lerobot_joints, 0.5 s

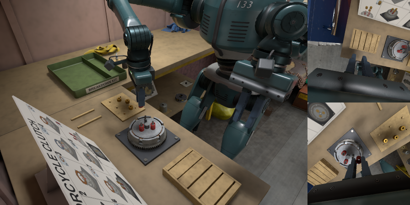R joints 106 19 -111 93 -76 74 -87, 460 -53 135, 0 -2 -100, -41 -91 1, 15. L joints 104 67 -91 126 -91 89 -120, 405 258 218, 26 0 -97, 1 -100 0, 18. Torso joints 394. Base. Camera 784 379 515, -54 -61 -58, -74 67 -1
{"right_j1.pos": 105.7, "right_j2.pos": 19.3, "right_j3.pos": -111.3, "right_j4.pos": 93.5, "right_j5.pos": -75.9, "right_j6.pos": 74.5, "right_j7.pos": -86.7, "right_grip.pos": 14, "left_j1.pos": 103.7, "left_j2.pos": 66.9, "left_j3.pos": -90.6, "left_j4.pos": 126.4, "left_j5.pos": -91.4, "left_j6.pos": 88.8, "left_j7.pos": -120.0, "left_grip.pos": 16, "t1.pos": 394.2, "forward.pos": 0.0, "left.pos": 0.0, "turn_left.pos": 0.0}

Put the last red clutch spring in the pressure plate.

{"right_j1.pos": 104.3, "right_j2.pos": 14.6, "right_j3.pos": -112.3, "right_j4.pos": 90.2, "right_j5.pos": -76.2, "right_j6.pos": 72.2, "right_j7.pos": -85.2, "right_grip.pos": 9, "left_j1.pos": 103.7, "left_j2.pos": 66.9, "left_j3.pos": -90.6, "left_j4.pos": 126.4, "left_j5.pos": -91.3, "left_j6.pos": 88.8, "left_j7.pos": -120.1, "left_grip.pos": 16, "t1.pos": 394.0, "forward.pos": -0.1, "left.pos": 0.1, "turn_left.pos": 0.0}
